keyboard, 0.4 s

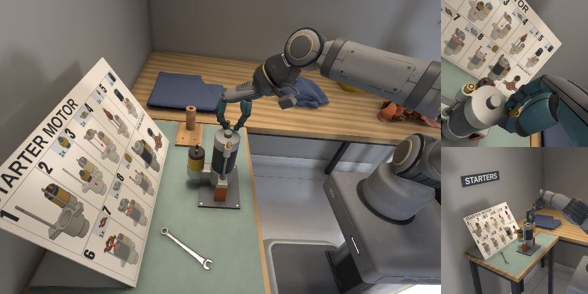R 63 320 426, 0 100 0, -96 0 28, 16, tips 15 27 105, 20 52 105, 7 59 106. Base. Camera 516, 8 68 73, 99 -12 0

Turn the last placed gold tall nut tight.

> a23 w8 x3 thumb -3 -1 0 middle 0 0 1
